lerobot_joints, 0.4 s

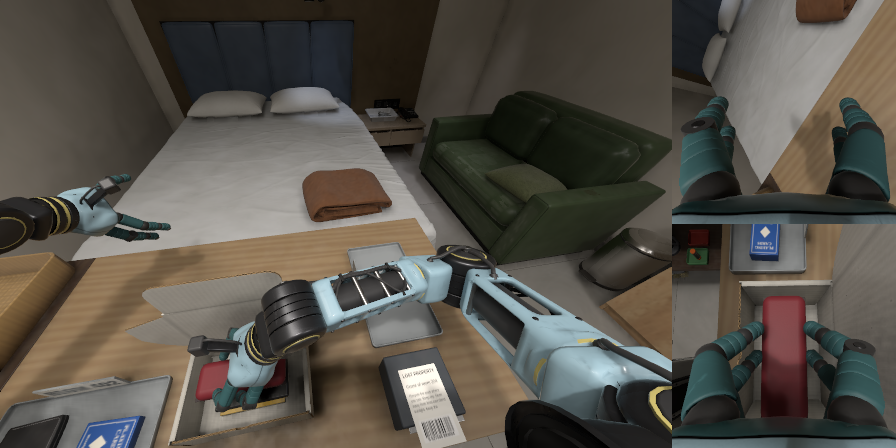R joints 60 14 -82 125 56 -73 106, 257 144 915, 0 57 -82, 100 -1 0, 40, tips 19 -28 131, 19 28 131, -19 32 131, -19 -32 131. L joints 47 82 -40 113 71 -46 58, 581 347 1047, 79 -19 -58, -59 -48 -65, 112, tips 19 66 131, 19 -66 131, -19 -66 131, -19 66 131. Torso joints 667. Base. Camera 133 -12 1370, 70 -13 -70, -18 -98 0
{"right_j1.pos": 59.9, "right_j2.pos": 14.0, "right_j3.pos": -81.8, "right_j4.pos": 125.2, "right_j5.pos": 56.2, "right_j6.pos": -72.7, "right_j7.pos": 106.2, "right_grip.pos": 36, "right_thumb_x.pos": 18.6, "right_thumb_y.pos": -27.9, "right_thumb_z.pos": 130.7, "right_index_x.pos": 18.6, "right_index_y.pos": 28.0, "right_index_z.pos": 130.9, "right_middle_x.pos": -18.6, "right_middle_y.pos": 32.3, "right_middle_z.pos": 131.4, "right_ring_x.pos": -18.6, "right_ring_y.pos": -32.1, "right_ring_z.pos": 131.5, "left_j1.pos": 46.7, "left_j2.pos": 82.1, "left_j3.pos": -39.9, "left_j4.pos": 113.1, "left_j5.pos": 70.9, "left_j6.pos": -46.2, "left_j7.pos": 57.9, "left_grip.pos": 100, "left_thumb_x.pos": 18.6, "left_thumb_y.pos": 66.0, "left_thumb_z.pos": 131.1, "left_index_x.pos": 18.6, "left_index_y.pos": -66.1, "left_index_z.pos": 131.0, "left_middle_x.pos": -18.6, "left_middle_y.pos": -66.1, "left_middle_z.pos": 131.0, "left_ring_x.pos": -18.6, "left_ring_y.pos": 66.0, "left_ring_z.pos": 131.1, "t1.pos": 666.7, "forward.pos": 0.0, "left.pos": 0.0, "turn_left.pos": 0.0}

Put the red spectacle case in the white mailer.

{"right_j1.pos": 55.2, "right_j2.pos": 15.2, "right_j3.pos": -89.1, "right_j4.pos": 119.6, "right_j5.pos": 48.5, "right_j6.pos": -64.5, "right_j7.pos": 103.1, "right_grip.pos": 36, "right_thumb_x.pos": 18.6, "right_thumb_y.pos": -28.0, "right_thumb_z.pos": 130.7, "right_index_x.pos": 18.6, "right_index_y.pos": 28.2, "right_index_z.pos": 131.0, "right_middle_x.pos": -18.6, "right_middle_y.pos": -9.2, "right_middle_z.pos": 114.9, "right_ring_x.pos": -18.6, "right_ring_y.pos": 9.3, "right_ring_z.pos": 115.0, "left_j1.pos": 46.7, "left_j2.pos": 82.2, "left_j3.pos": -39.9, "left_j4.pos": 113.1, "left_j5.pos": 71.0, "left_j6.pos": -46.2, "left_j7.pos": 57.9, "left_grip.pos": 100, "left_thumb_x.pos": 18.6, "left_thumb_y.pos": 66.1, "left_thumb_z.pos": 131.0, "left_index_x.pos": 18.6, "left_index_y.pos": -66.2, "left_index_z.pos": 131.0, "left_middle_x.pos": -18.6, "left_middle_y.pos": -66.2, "left_middle_z.pos": 131.0, "left_ring_x.pos": -18.6, "left_ring_y.pos": 66.2, "left_ring_z.pos": 131.0, "t1.pos": 666.4, "forward.pos": 0.0, "left.pos": 0.0, "turn_left.pos": 0.0}
